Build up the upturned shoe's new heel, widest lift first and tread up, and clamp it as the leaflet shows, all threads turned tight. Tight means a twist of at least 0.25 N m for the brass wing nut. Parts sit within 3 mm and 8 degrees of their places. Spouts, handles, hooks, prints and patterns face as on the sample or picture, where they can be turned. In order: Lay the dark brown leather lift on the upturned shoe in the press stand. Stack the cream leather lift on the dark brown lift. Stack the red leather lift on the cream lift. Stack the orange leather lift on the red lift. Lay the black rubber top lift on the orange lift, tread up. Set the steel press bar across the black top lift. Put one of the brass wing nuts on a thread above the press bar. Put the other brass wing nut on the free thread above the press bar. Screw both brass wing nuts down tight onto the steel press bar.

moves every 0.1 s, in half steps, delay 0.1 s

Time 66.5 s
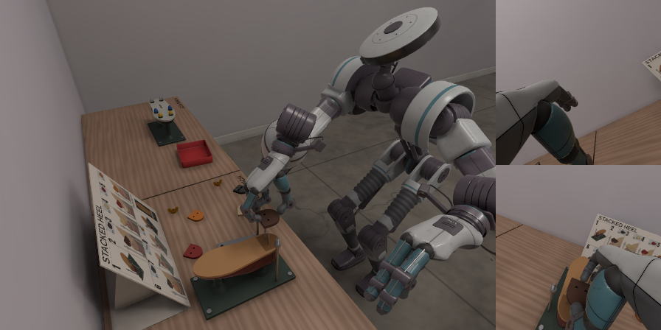C534 R512641395511597476410500457029t524524635i524592636m509556578e528667504 L559621327450579464564562547119t521514652i530370654m506370654e689668375

R496530502e482506528
R497512503
hold
hold
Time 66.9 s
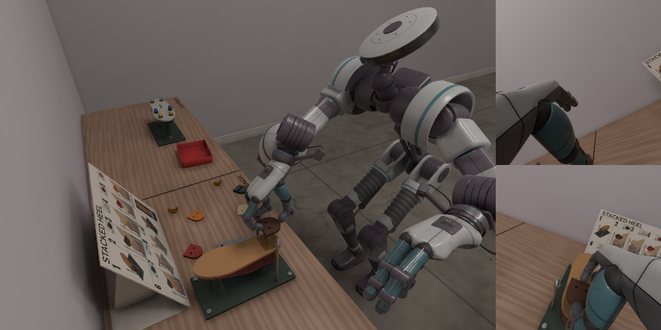C534 R512646395512596475410500457029t524524635i524592636m509556578e525667509 L559621328450579464564562547119t521514652i530370654m506370654e689668375

R500502500
R498506501e494500507
R496510502498498501500e490500516
R496512502497496499500e487500519
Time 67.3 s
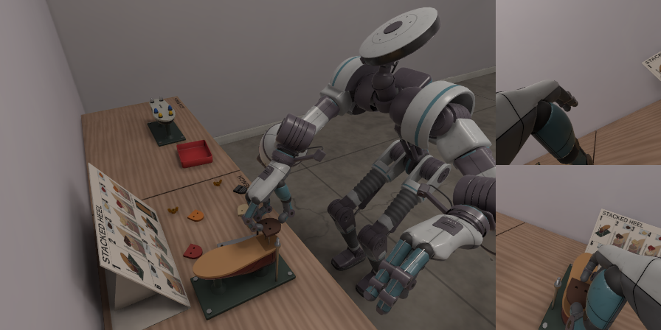C534 R512647395512596475410500457029t524524635i524592636m509556578e524668509 L559621327450579464564562547119t521514652i530370654m506370654e689668375

R496512502e490500516
R498512501e490498511
R500510500e492498510
R500512500e492498510
